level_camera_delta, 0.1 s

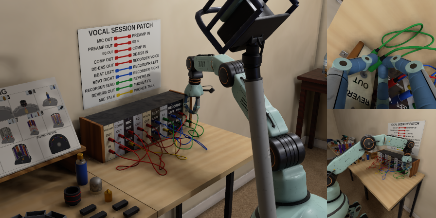R 147 672 1855, -3 100 4, -52 2 -86, 6, tips 0 -16 146, 6 6 144, -5 6 143. Base. Camera 782, 0 33 94, 100 0 0

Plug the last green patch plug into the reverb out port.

R499500501502500503502t500520489i480485483m518486485 B500500500
